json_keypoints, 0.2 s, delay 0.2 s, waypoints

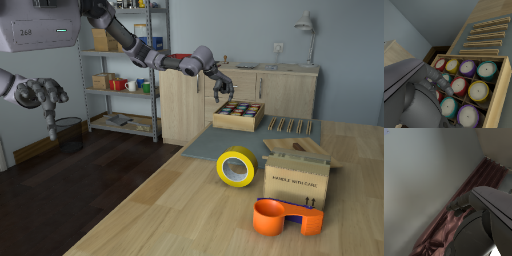R 475 -245 296, 80 -29 -53, 53 -7 84, 96, tips 15 -12 123, 26 105 124, 5 106 125, -16 106 122, -40 102 103. L 412 601 135, 0 0 -100, -41 -91 0, 30, tips 15 -15 124, 23 -77 126, 5 -43 73, -11 -40 65, -27 -38 58. Base. Camera 1071 -590 496, -54 77 -35, 82 57 -2
{"right": {"points": [379.6, -210.4, 359.2, 444.3, -240.8, 246.8, 506.2, -249.4, 344.5], "thumb": [15.0, -12.0, 123.1], "index": [25.9, 105.4, 124.4], "middle": [5.0, 106.3, 125.3], "ring": [-16.1, 106.2, 121.7], "little": [-39.7, 102.0, 103.2]}, "left": {"points": [411.5, 600.9, 254.9, 401.2, 578.1, 134.9, 421.8, 623.5, 134.8], "thumb": [15.3, -15.1, 124.0], "index": [23.2, -76.7, 125.8], "middle": [5.0, -43.1, 72.9], "ring": [-11.4, -40.4, 65.1], "little": [-27.1, -38.0, 58.4]}, "base": [0.0, 0.0, 0.000]}

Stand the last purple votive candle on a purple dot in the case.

{"right": {"points": [380.4, -209.5, 359.9, 444.0, -240.0, 246.9, 506.5, -249.6, 344.1]}, "left": {"points": [413.4, 599.9, 229.8, 401.1, 577.9, 109.8, 422.0, 623.8, 109.9], "thumb": [15.2, -15.4, 124.0], "index": [23.0, -76.8, 125.8], "middle": [5.0, -43.1, 73.5], "ring": [-11.4, -40.4, 66.1], "little": [-27.2, -38.1, 58.6]}, "base": [-0.1, 0.4, 0.000]}
